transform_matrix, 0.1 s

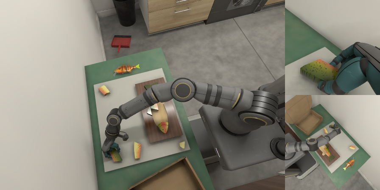R 641 -3 28, -15 46 -87, 94 34 2, 20, tips 13 16 104, 13 61 105, 5 37 60. Base. Camera 455 74 838, -3 -39 -92, -97 24 -7
matrix: -0.309 0.939 -0.152 0.641 0.818 0.344 0.460 -0.003 0.484 0.017 -0.875 0.028; gripper: 0.020; thumb: 0.013 0.016 0.104; index: 0.013 0.061 0.105; middle: 0.005 0.037 0.060
base: 0.000 0.000 0.000

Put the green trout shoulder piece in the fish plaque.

matrix: -0.298 0.943 -0.147 0.641 0.822 0.332 0.462 -0.003 0.484 0.017 -0.875 0.038; gripper: 0.005; thumb: 0.014 0.030 0.101; index: 0.015 0.047 0.102; middle: 0.005 0.037 0.058
